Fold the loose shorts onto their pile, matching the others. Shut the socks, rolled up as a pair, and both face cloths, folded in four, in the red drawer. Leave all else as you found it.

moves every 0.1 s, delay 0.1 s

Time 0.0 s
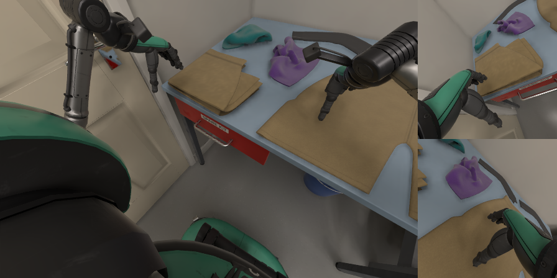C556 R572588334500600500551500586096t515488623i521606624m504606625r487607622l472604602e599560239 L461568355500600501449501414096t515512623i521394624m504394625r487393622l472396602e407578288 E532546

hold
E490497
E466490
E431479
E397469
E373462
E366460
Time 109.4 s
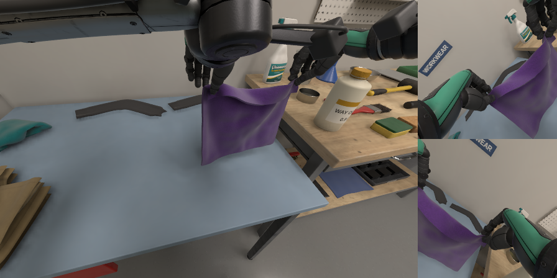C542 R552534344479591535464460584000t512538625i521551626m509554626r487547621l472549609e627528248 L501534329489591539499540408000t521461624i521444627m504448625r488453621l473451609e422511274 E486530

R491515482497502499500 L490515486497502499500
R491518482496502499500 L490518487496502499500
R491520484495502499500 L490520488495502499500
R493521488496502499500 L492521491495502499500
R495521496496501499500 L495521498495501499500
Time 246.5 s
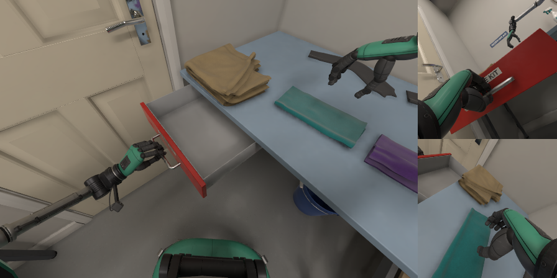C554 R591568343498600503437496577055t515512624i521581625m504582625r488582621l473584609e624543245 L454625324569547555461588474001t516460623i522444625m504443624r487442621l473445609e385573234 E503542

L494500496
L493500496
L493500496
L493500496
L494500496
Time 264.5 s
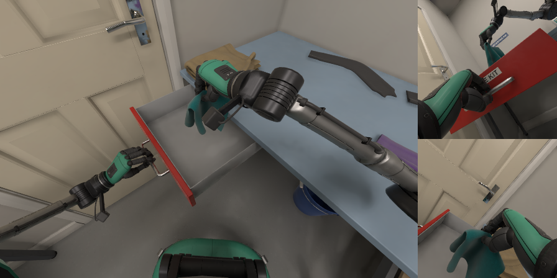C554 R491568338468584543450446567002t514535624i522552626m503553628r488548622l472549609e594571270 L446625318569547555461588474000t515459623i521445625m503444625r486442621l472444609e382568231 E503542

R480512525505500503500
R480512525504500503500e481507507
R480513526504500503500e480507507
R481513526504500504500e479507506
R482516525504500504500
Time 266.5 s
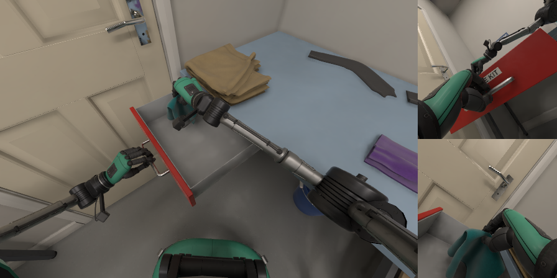C554 R469594366460574553455433560002t514535624i522552626m503553628r488548622l472549609e566581273 L446625318569547555461588473000t515459623i521445625m503444625r487442622l472444610e382568231 E503542

hold
hold
hold
hold
hold
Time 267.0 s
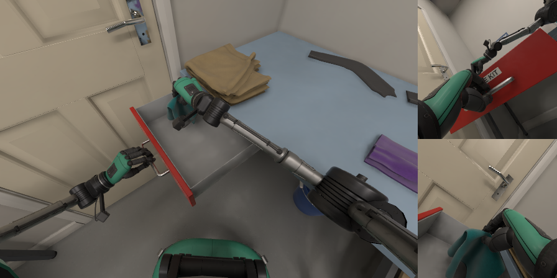C554 R469594366460574553455433560002t514535624i522552626m503553628r488548622l472549609e566581273 L446625318569547555461588473000t515459623i521445625m503444625r486442622l472444609e382568231 E503542

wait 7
Re503496503
Re508488510
R500499501e513480515
Re514476518
R500499500e512474518
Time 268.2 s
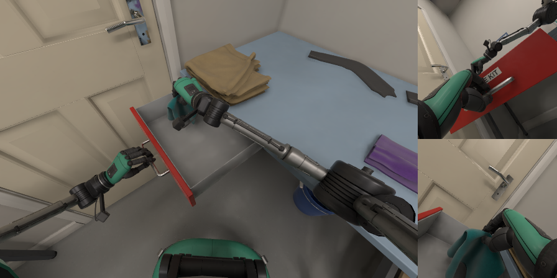C554 R469594366460574553455433559002t514536624i522552626m503553628r488548622l472549609e570575278 L446625318569547555461588473000t515459623i521445625m503444625r486442622l472444609e382568231 E503542

R499499499500500500500e510472517
Re508470517 Lt503466480m502509495l499503500
Re506469517
Re504468516
Re501466515
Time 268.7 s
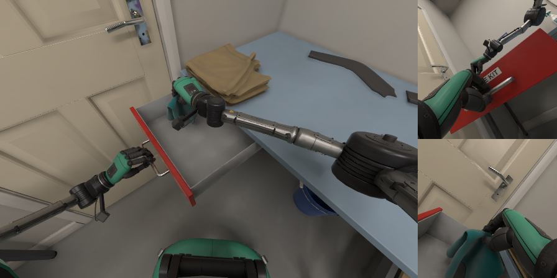C554 R469594366460574554455433559002t514536624i522552626m503553628r488548622l472549609e574561286 L446625318569547555461588474000t515459623i521445625m505444625r486442622l472444610e382568231 E503542

R500499500e499473511
R500499500500500500500 L500500500500500500500
hold
hold
R500500500
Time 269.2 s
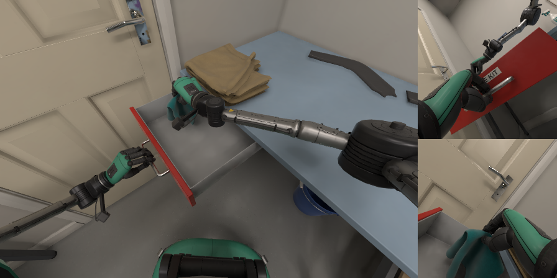C554 R469594366460574554455433559002t515536624i522552626m503553628r488548622l472549609e574560287 L446625318569547555461588474000t515459623i521445625m505444624r486442622l472445610e382568231 E503542

hold
hold
R496502505
R490504512
R487507515
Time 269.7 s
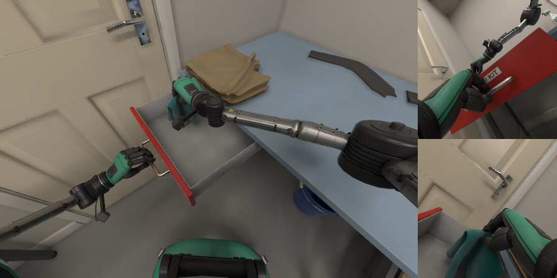C554 R468595367460574554455433559002t515536624i522552626m503553628r488548622l472549609e571561287 L446625318569547556461588474000t515459623i521445625m505445624r486442622l472445610e382568231 E503542

R489507514
R493508510 Lt503466481r501505498l500502499
R496508506
R499510501
R501511498
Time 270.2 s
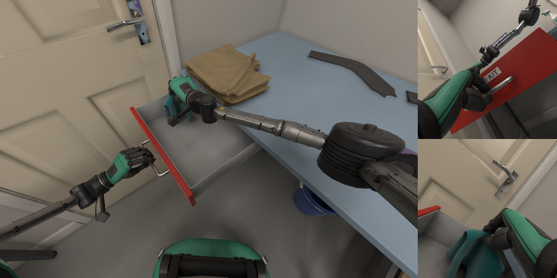C554 R464599373460574554455433559002t515536624i522552626m503553628r488548622l472549609e564563287 L446625318569547555461588474000t515459623i521445625m505445624r486442622l472444609e382568231 E503542

R504511495 Ll500503499
R506512491e508507495
R508512489
R508512489499499499500
R507511491
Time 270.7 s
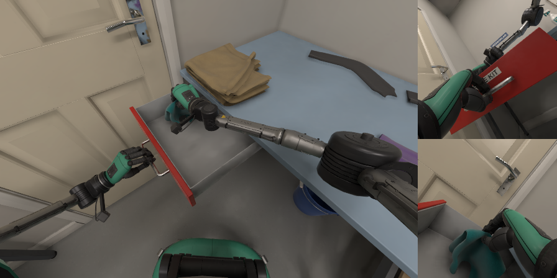C555 R466605369460574554455433559002t515536624i522552626m503553628r488548622l472549609e568567284 L446625318569547555461588474000t515459623i521445625m505445624r486442621l472445609e382568231 E503542

R506509491498500498500
R508510490497500498500
R508509489497500498500
R508510490498500498500
R506509490498500498500
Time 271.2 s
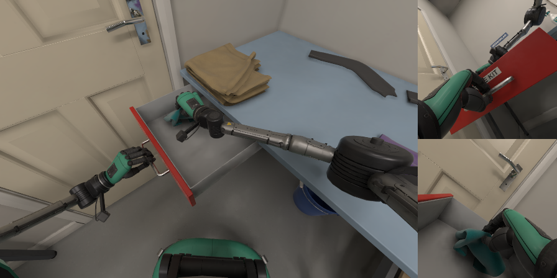C555 R470610364462577551453437562002t515536624i522552626m503553628r488548622l472549609e572567283 L446625318569547555461588474000t515459623i521445625m505445624r486442621l472445609e382568231 E503542

R507510490497500498500 Lt504466481l501503499
R507510490496500498500
R507510490496500497500
R507509491496500497500
R507509491496500497500
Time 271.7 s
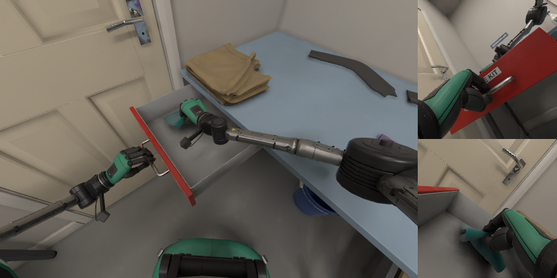C555 R474615359465581546451442565002t515535624i522552626m503553628r488548622l472549609e576567282 L446625318569547555461588474000t515459623i521445625m505445624r486442621l472445609e382568231 E503542

R507509491496499497500
R507510490496499496500e505492502
R507510491496500497500e505492503
R506510491496500497500
R506511491495500497500
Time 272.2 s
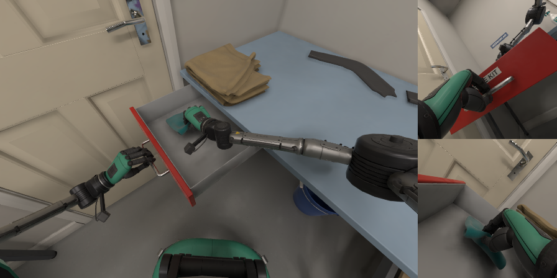C554 R478620354469586541448449568002t515535624i522552626m503553628r488548622l472549609e579564283 L446625318569547555461588474000t515459623i521445625m505445624r486442621l472445609e382568231 E503542

R504507494496500497500
R502503497 Ll502503500
hold
hold
R502502498
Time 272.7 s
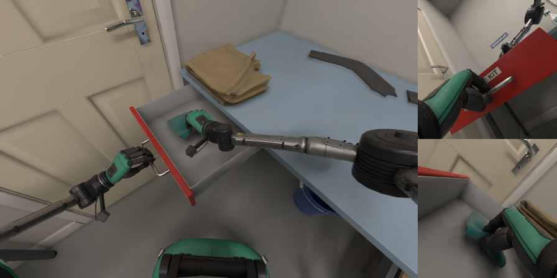C555 R479623352472588537446453570002t515535624i522552626m503553628r488548622l472549609e579562284 L446625318569547555461588474000t515459623i521445625m505445624r486442621l473445610e382568231 E503542

R503504495
R504505494
R503504495
R502503497
hold
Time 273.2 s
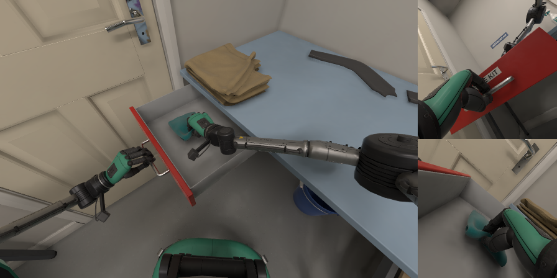C555 R481625350472588537447453570002t515535624i522552626m503553628r488548622l472549609e581564282 L446625318569547556461588474000t515459623i521445625m505445624r486442621l473445610e382568231 E503542

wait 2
Rt506540479i496475487m502485491r500501500l500502500
R500499500501500501500t503521491i498491495m501498496r499508500l498508501
Rt501498499i499511500m501513500r499519500l499520501
R500499499t501489500i499516500m502516498r500520500l500521500
Rt501486501i499518499m502515498
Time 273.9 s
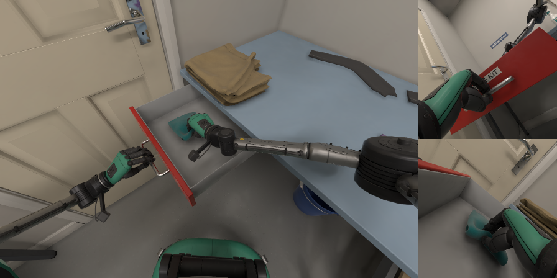C555 R481625350471588538447452570009t514535623i521559626m503560627r487559622l471561611e581565281 L446625318569547556461588474000t515459623i521445625m505445624r486442621l473445610e382568231 E503542

R500498499t501487501i500512498r501507500
Rt500496501i500503499m500502500
Ri500498500
R501499500t500502500
hold
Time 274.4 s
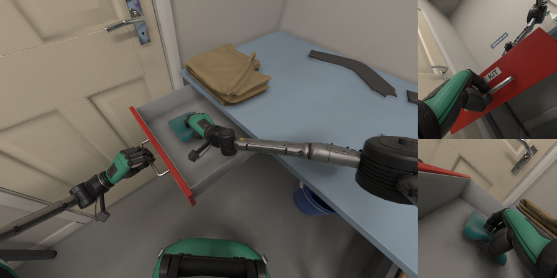C555 R481624349471588538447452570032t515523625i521570625m504570625r488570622l472572610e581564281 L446625318569547556461588474000t515459623i521445625m505445624r486442621l473445610e382568231 E503542

Lt505467481m499508495r502506498l500503499
hold
hold
R504498493495500497500t499495500i500505500m500506500r500506500l500506500 Li498520490m501506497l501503499
R509497486491500494500t499493500i500507500m500507500r500507500l500507500
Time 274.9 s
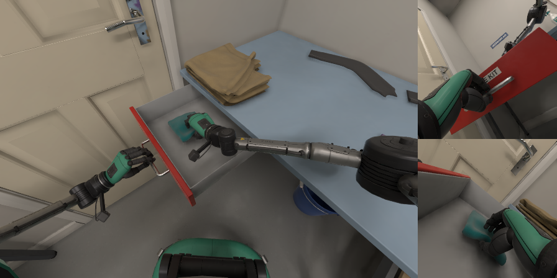C555 R481624349471588538447453570031t516524624i521570625m504570625r488570622l472572610e582563282 L446625318569547555461588474000t515459623i521445625m503445624r487443622l472445609e382568231 E503542

R511494483489500492500
R510493485489500492500 Li496517492
R508489488491500493500 Li496516493m500507497
R507485490492500494500e501468509
R506480491492500494500 Li496517491
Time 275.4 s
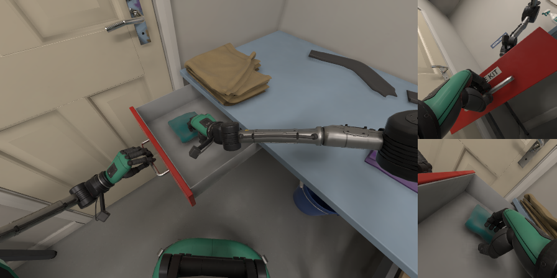C555 R486621342483596523442472577044t515517624i521577625m504576626r488577622l472579610e585549287 L446625318569547556461588474000t516459623i525445625m504445624r488443622l473445609e382568231 E503542

R504476493493500494500 Li494515493m501506496
R504477493494500496500
R504478493496500497500 Li495516493
R505479494497500498500 Li497520491
R504479494 Lt504468482i498521490
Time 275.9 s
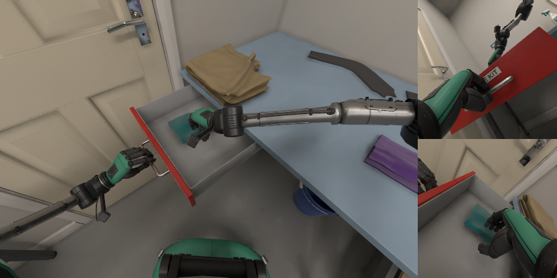C554 R489611338490599513441483579044t514517624i521577625m504577626r488577622l472579610e586537288 L446625318569547556461588474000t516458622i521445625m504445624r488443622l472444609e382568231 E503542

R505478495498500499500
R505478494e505481499 Li496518491r500506497l501503499
R504478495498500498500
R504479495
R504478496498500499500 Li493511495
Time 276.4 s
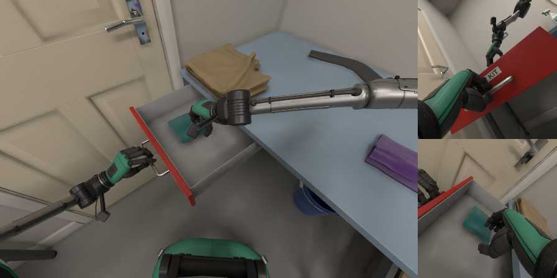C555 R492600335492599510441487580044t514517624i521577625m504577626r488577622l472579610e589528287 L446625318569547556461588474000t517459623i528447624m504446623r487444621l474445609e382568230 E503542

R504478495498499499500
R504477496 L500499498t504467481i493512494m500505498
R504477496499500499500 Li495517492r501505498
R504477497499500499500 Lt505468482i496518491
R503479497498500499500e500484497
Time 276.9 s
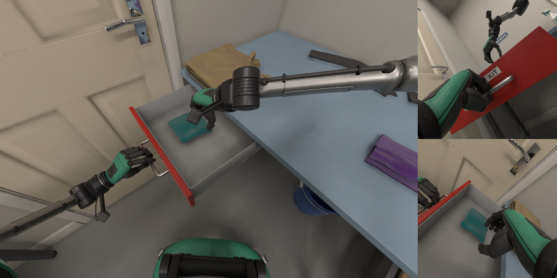C555 R494589333494599508440490580044t514517624i521577625m504577626r488577622l472579610e592521285 L446625318569547556461588474000t516458622i524446624m504446624r487443621l473444609e382568230 E503542

R502486499
Li497519491m500504498
R500500500 Li498519490
hold
hold
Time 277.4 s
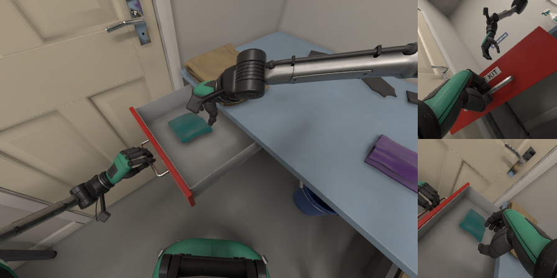C555 R495585333494600507440491580044t514517624i521577625m504577626r488577622l472579610e592519285 L446625318569547556461588474000t515459622i521447624m503446624r487444621l472445609e382568230 E503542

R500512500500500499500
R499524500
R499532501
R499531501
R500531501e495516504
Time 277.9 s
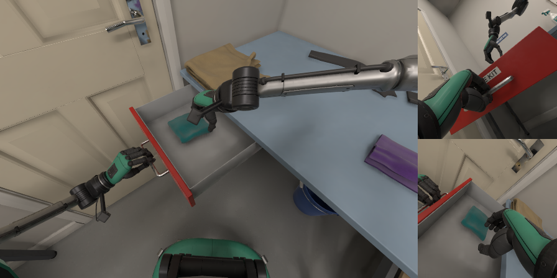C554 R494597333495600506440492580044t514517624i521577625m504577626r488577622l472579610e590525286 L446625318569547556461588474000t515459622i521447624m503446624r487444621l472445609e382568230 E503542

R500531500
R500531501
R499531501
R499531501
R499531501e494518502
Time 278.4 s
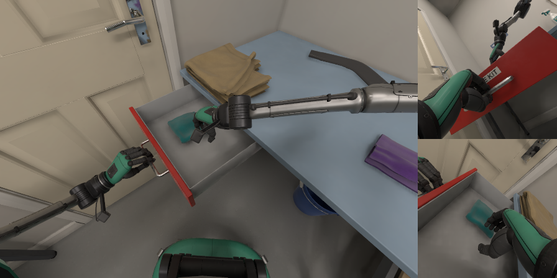C555 R494611334495600506440492580044t514517624i521577625m504577626r488577622l472579610e588534288 L446625318569547556461588474000t515459622i521447624m503446624r487444621l472445609e382568230 E503542

R499530501e493517502
R499528501e493517501
R500519500
hold
hold
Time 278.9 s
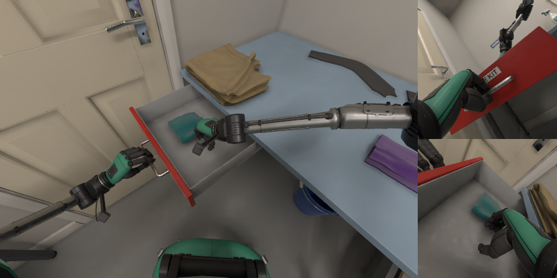C554 R494623334495600507440492580044t514517624i521577625m504577626r488577622l472579610e586540288 L446625318569547556461588474000t515459622i521447624m503446624r487444621l472445609e382568230 E503542

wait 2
R500500500
R500502500
R500504500
R500506500
R499506500
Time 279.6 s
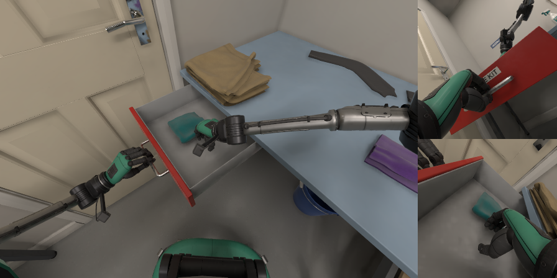C554 R494624334495600507440492580044t514517624i521577625m504577626r488577622l472579610e585541288 L446625318569547556461588474000t515459622i521447624m503446624r487444621l472445609e382568230 E503542

R499506500
R499505501
R500506501
R500506500
R500506500
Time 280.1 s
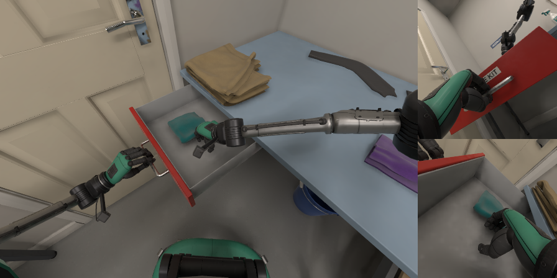C554 R494627335495600507440492580044t514517624i521577625m504577626r488577622l472579610e585544288 L446625318569547556461588474000t515459622i521447624m503446624r487444621l472445609e382568230 E503542

R499504500
hold
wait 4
R501500500
hold
hold
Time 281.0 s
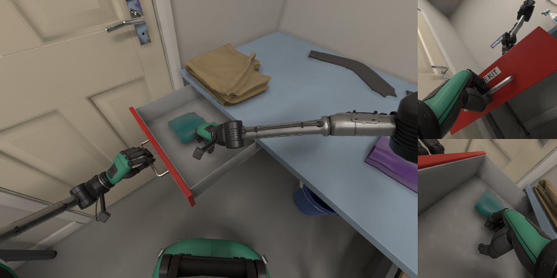C554 R494628335495600507440492580044t514517624i521577625m504577626r488577622l472579610e584545288 L446625318569547556461588474000t515459622i521447624m503446624r487444621l472445609e382568230 E503542

R500499499 Lt505467482m500503499l501502500
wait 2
R497499504
R494499508 Lm501502499r501504498l501504499
R492499510
R491500510
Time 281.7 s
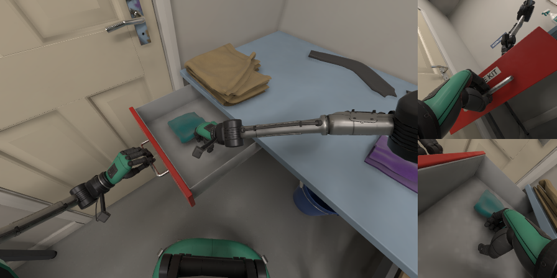C554 R492628337495600507440492580044t514517624i521577625m504577626r488577622l472579610e582545289 L446625318569547556461588474000t515458622i521447624m503447624r487444621l472444609e382568231 E503542

R492500510
R492499510 Lm500503498l501505499
R492499510501499500500e489497505
R492499510e488497505
R492500510
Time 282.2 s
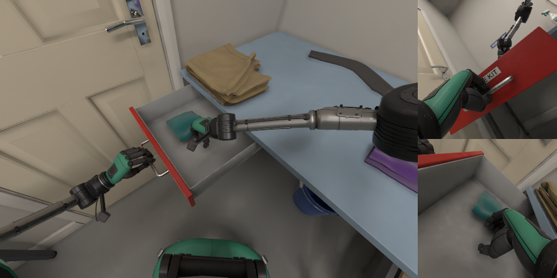C555 R488628342495600507439491579044t514517624i521577625m504576626r488577622l472579610e576544291 L446625318569547556461588474000t515458623i521447624m504447624r487444621l472444609e382568231 E503542

R492499510
R492499510
R492499510
R492499510
R492499509
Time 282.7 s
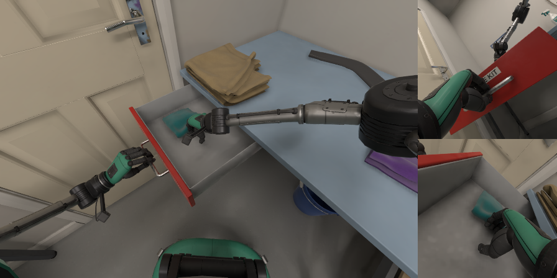C555 R484628347495600507439491579044t514517624i521577625m504576626r488577622l472579610e571544293 L446625318569547556461588474000t515458623i521447624m504447624r487444621l472444610e382568231 E503542

R495500506 Lt507467482m500502499l502506498
hold
hold
R501499500
hold
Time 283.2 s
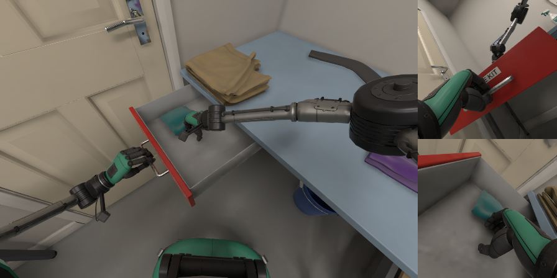C555 R482628349495600507439491579044t514517624i521577625m504576626r488577622l472579610e569544293 L446625318569547556461588474000t515458623i521447624m503447624r487444621l472444609e382568231 E503542

R504493494t501495500i500505500m500505500r500505500l501505500
R511481483500501500500l501506500
R516467478e530478495
R515456481t500498500e528470495
R512449486e523465495
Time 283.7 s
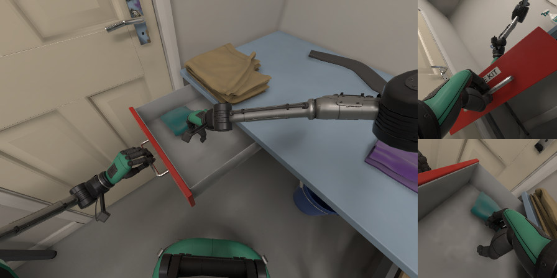C554 R488615342495600508440490580054t515512625i521581625m504581626r488582622l473585610e578537291 L446625318569547555461588474000t515458623i521447624m503447624r487444621l472444609e382568231 E503542

R511445489499500500500e522464493
R511444491e519465492
R511447491e518468490 Lt506467481i499518491r500503499
R513456490e517473489
R515464489
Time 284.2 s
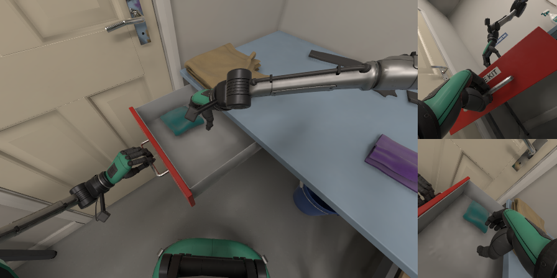C554 R494592338494600508440491580055t515512625i521581625m504581626r488582622l473585610e589521287 L446625318569547555461588474000t515458623i520447624m503447624r487444621l472444609e382568231 E503542

R520474487
R524479485499499500500
R530483484499499499500
R535484483499499499500e531490473
R540485482499499499500
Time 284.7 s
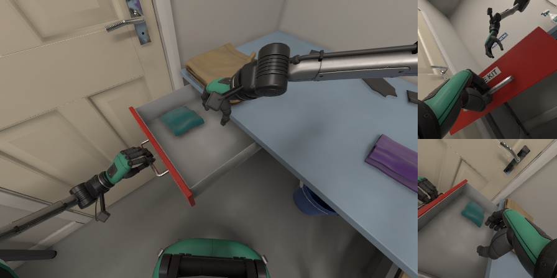C555 R507581331495600507440492579055t515512625i521581625m504581626r488582622l473585610e602516277 L446625318569547556461588474000t515458623i520447624m503447624r487444621l472444609e382568231 E503542

R545486481499498499500
R548488481
R551489481
R552490481498499499500
R554491481e529513445
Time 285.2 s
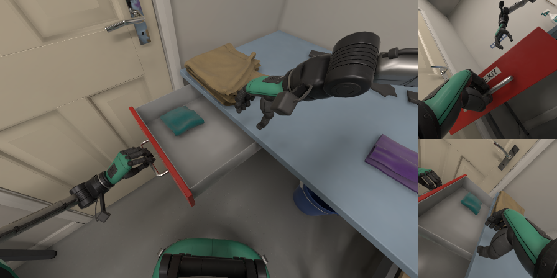C555 R531575321496600506438493578055t515512625i521581625m504581626r488582622l473585610e620518254 L446625318569547556461588474000t515458623i520447624m503447624r487444621l472444609e382568231 E503542

R554493481
R554494481499499499500
R552496481499498499500
R551497482
R549499482498499499500
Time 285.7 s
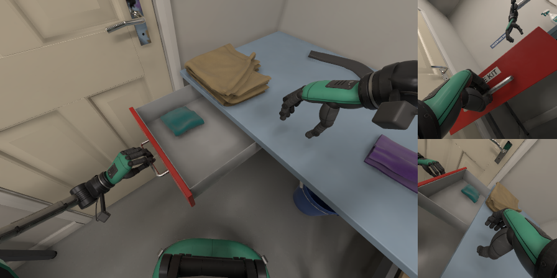C554 R557572312496600505436493577055t515512625i521581625m504581626r488582622l473585610e628529226 L446625318569547556461588474000t515458623i520447624m503447624r487444621l472444609e382568231 E503542

R548500483
R547500483e495522462
R547500483499499500500e494522463
R547500483e492520468
R548500483498499500500e492515473
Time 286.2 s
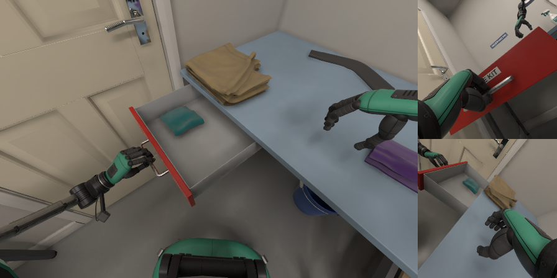C555 R580572304496600504435494576055t515512625i521581625m504581626r488582622l473585610e626539207 L446625318569547556461588474000t515458623i520447624m503447624r487444621l472444609e382568231 E503542

R547500483e492512476
R547501483e492511481
R547501483499499500500e493509486
R548500484499499500500e494508488
R548501484e495507491
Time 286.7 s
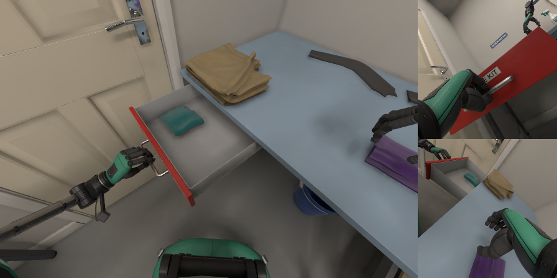C555 R604572296495600503434495575055t515512625i521581625m504581626r488582622l473585610e622545197 L446625318569547556461588474000t515458623i520447624m503447624r487444621l472444609e382568231 E503542

R548500484
R547501483498499500500
R547502483
R547502484e501499502 Lt507467481m501501499l503506498
R547502484e502500505
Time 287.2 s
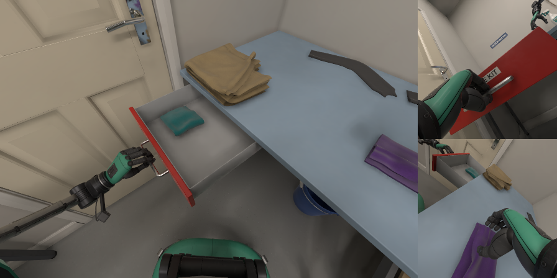C555 R628573288495600501434496575055t515512625i521581625m504581626r488582622l473585610e621546195 L446625318569547556461588474000t515458623i520447624m503447624r487444621l472444609e382568231 E503542

R537501488
R520500493 Lm500503499
R505499498499499499500
hold
hold
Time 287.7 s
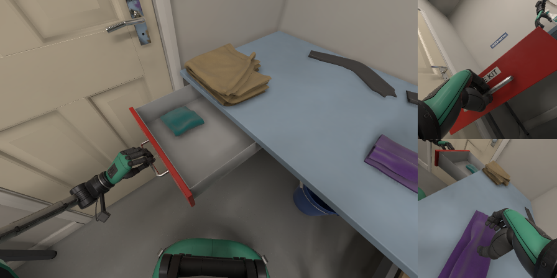C554 R637574285495600500433496574055t515512625i521581625m504581626r488582622l473585610e622546196 L446625318569547555461588474000t515458623i520447624m504447624r487444621l472444609e382568231 E503542

R500500500 E497500
E481500
E452500
E421500
E402500
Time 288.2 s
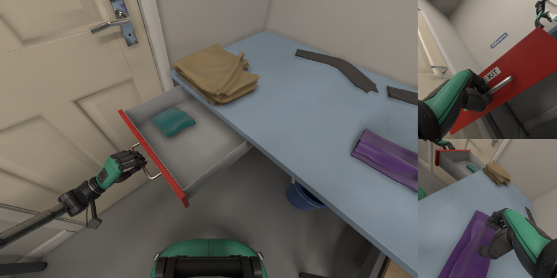C554 R629574303495600500424497564055t515512625i521581625m504581626r488582622l473585610e625546213 L434625310561547564465588469000t515458623i520447624m504447624r487444621l472444609e383568215 E495542

E405500
E430500
hold
hold
hold
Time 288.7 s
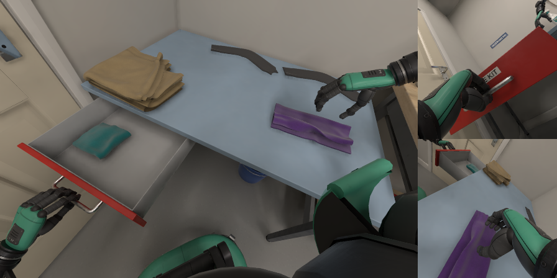C553 R597574341496600498407497536055t515512625i521581625m504581626r488582622l473585610e623546256 L411626283536547581477588459000t515458623i520447624m504447624r487444621l472444609e395568177 E475542

hold
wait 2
R502508506
R503517511
R503523513
R502522511
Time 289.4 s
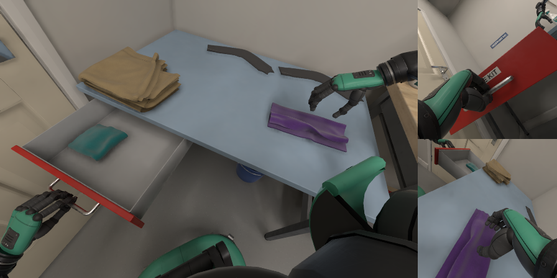C553 R597579345496600498406497535055t515512625i521581625m504581626r488582622l473585610e623545259 L411626283535547581477588459000t515458623i520447624m504447624r487444621l472444609e395568176 E475542

R502522507
R501523503
R501524500e499506499
R500523499
R500515500
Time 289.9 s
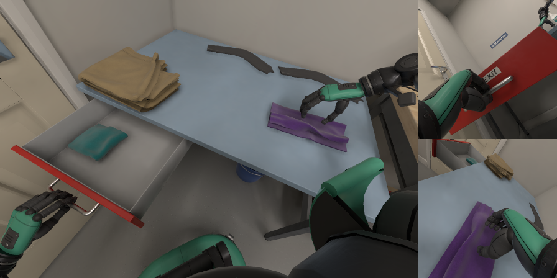C553 R598590347496600498406497535055t515512625i521581625m504581626r488582622l473585610e623546260 L411625283535547581477588459000t515458623i520447624m504447624r487444621l472444609e395568176 E475542

hold
hold
hold
R500501499
R500502499
R500503499
